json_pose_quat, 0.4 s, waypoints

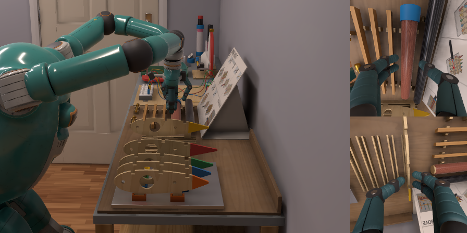R 490 140 133, -1 13 -99, 1 99 13, 15, tips 0 -17 145, 12 16 147, -12 15 147. L 507 423 95, 3 0 -100, 100 1 3, 42, tips 0 30 146, 12 -29 147, -12 -29 147. Base. Camera 504 -1585 628, 0 96 -29, 100 0 1
{"right": {"position": [0.490, 0.140, 0.133], "rotation": [0.006, -0.003, -0.998, -0.065], "gripper": 0.015, "thumb": [0.000, -0.017, 0.145], "index": [0.012, 0.016, 0.147], "middle": [-0.012, 0.015, 0.147]}, "left": {"position": [0.507, 0.423, 0.095], "rotation": [0.011, 0.703, 0.711, 0.011], "gripper": 0.042, "thumb": [0.000, 0.030, 0.146], "index": [0.012, -0.029, 0.147], "middle": [-0.012, -0.029, 0.147]}, "base": [0.000, 0.000, 0.000]}

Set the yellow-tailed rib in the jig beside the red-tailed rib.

{"right": {"position": [0.491, 0.146, 0.125], "rotation": [0.004, -0.003, -0.998, -0.067], "middle": [-0.012, 0.015, 0.146]}, "left": {"position": [0.507, 0.422, 0.095], "gripper": 0.043}}
